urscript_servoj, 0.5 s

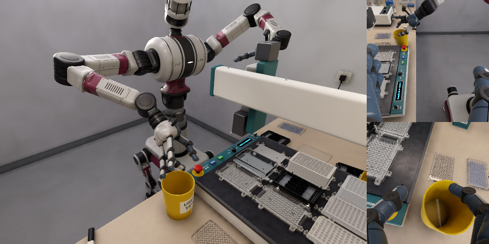R joints 128 77 38 116 38 31 -40, 606 -400 171, 81 9 -58, 25 -94 22, 58, tips 0 -39 145, 23 100 131, 0 37 147, -23 98 133. L joints 149 42 27 106 27 -58 -18, 472 97 390, -9 -94 -33, -99 11 -3, 126, tips 0 76 145, 23 -74 147, 0 -74 147, -23 -74 147. Torso joints 237. Camera 965 -723 566, -67 57 -47, 65 76 -1
servoj([2.2406, 1.3397, 0.6673, 2.0247, 0.6612, 0.5432, -0.6956]) # right
rq_move(137) # right
set_thumb([0.000, -0.039, 0.145]) # right
set_index([0.023, 0.100, 0.131]) # right
set_middle([0.000, 0.037, 0.147]) # right
set_ring([-0.023, 0.098, 0.133]) # right
servoj([2.6082, 0.7281, 0.4726, 1.8430, 0.4727, -1.0085, -0.3155]) # left
rq_move(0) # left
set_thumb([0.000, 0.076, 0.145]) # left
set_index([0.023, -0.074, 0.147]) # left
set_middle([0.000, -0.074, 0.147]) # left
set_ring([-0.023, -0.074, 0.147]) # left
set_torso([0.237])

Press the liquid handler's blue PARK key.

servoj([2.1455, 1.1449, 0.6950, 2.1340, 0.4879, 0.6267, -0.6915]) # right
rq_move(133) # right
set_thumb([0.000, -0.040, 0.145]) # right
set_index([0.023, 0.103, 0.129]) # right
set_middle([0.000, 0.038, 0.147]) # right
set_ring([-0.023, 0.102, 0.129]) # right
servoj([2.6171, 0.7280, 0.4725, 1.8434, 0.4729, -1.0099, -0.3099]) # left
set_torso([0.234])
